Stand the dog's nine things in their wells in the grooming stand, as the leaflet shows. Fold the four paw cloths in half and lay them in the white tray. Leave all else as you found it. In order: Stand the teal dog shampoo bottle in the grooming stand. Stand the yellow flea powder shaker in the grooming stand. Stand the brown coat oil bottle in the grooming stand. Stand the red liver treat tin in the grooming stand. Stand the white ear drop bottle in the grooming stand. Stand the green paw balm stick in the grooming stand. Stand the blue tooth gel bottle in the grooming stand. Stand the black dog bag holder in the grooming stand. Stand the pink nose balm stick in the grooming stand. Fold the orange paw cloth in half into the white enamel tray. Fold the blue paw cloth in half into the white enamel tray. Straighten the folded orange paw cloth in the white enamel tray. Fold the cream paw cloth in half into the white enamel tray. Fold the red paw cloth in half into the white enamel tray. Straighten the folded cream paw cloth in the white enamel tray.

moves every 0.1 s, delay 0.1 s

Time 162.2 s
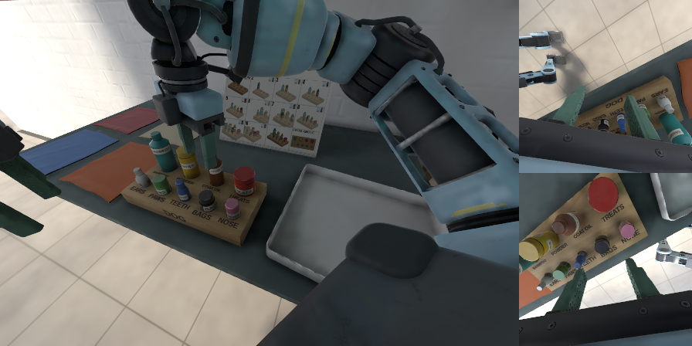C541 R467549320494600499570504429058e545512331 L421550291508600505454500589058e389504216 E465541

R491500505496513501500 L504498506500490500500
R493500504496510501500 L503499505500492500500
R496500503497507501500 L501499504500494500500
R498500502
L501500500500499500500
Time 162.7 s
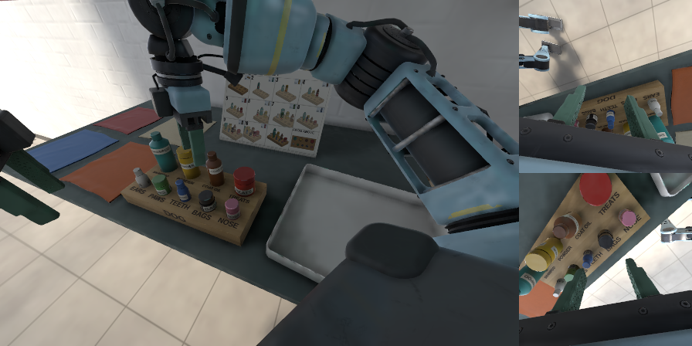C541 R464549322491599494557500418058e543513331 L423549293508600506443500582058e390503218 E465541

hold
L500500500
hold
B501501499
B501503498
B502505496
R499500499 B503507495
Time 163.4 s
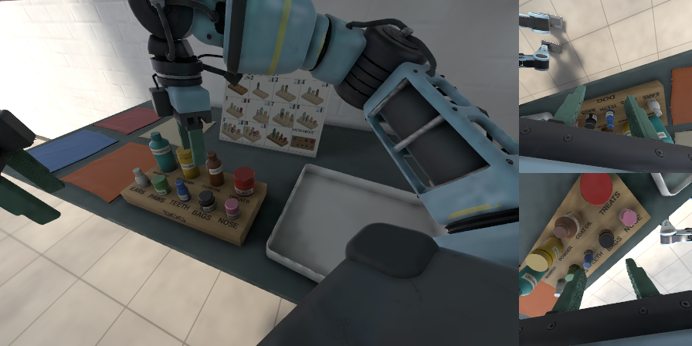C541 R464549322491599494558500418058e543513330 L423549293508600506442500582058e390503218 E465541

B505509493
B506510492
B506512490
B507514489
B508516488
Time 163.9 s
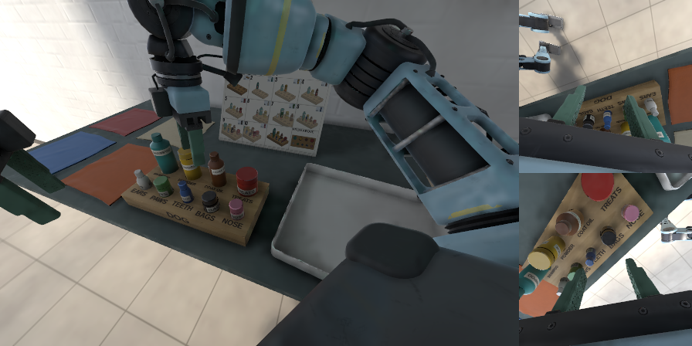C541 R464549322491599494558500418058e543513330 L423549293508600506442500582058e390503218 E465541

B509518487
B510520485
B511521483
B512523482
B513524481
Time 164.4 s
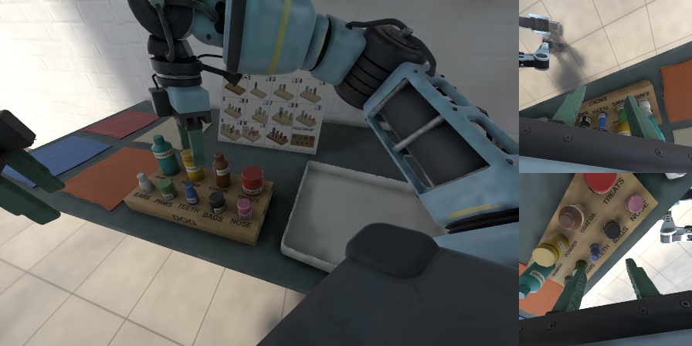C541 R464549322491599494558500418058e543513330 L423549293508600506442500582058e389503219 E465541

B513526480
B514527479
B515529477
B516530476
B516531476
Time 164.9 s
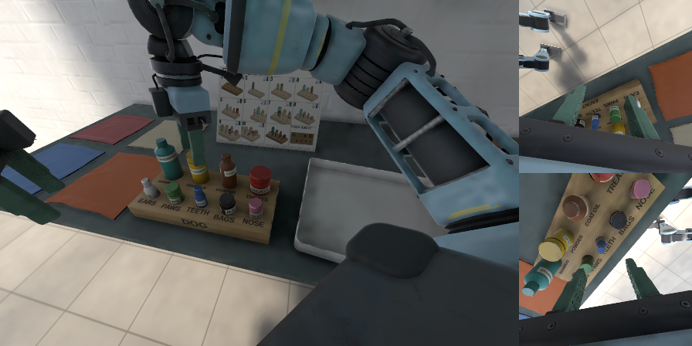C541 R464549322491599494558500418058e542513330 L423549293508600506442500582058e389503219 E465541

B517532475
B517534474
B518535473
B519535472
B519536472
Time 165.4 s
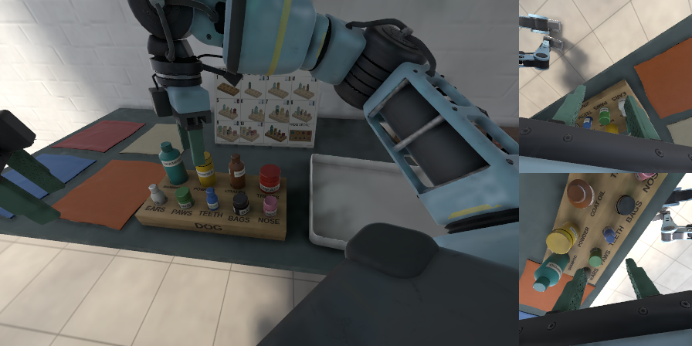C541 R464549322491599494558500418058e543513330 L423549293508600506442500582058e388503219 E465541

B519537471
B520538470
B520538470
B520538470
B521539470
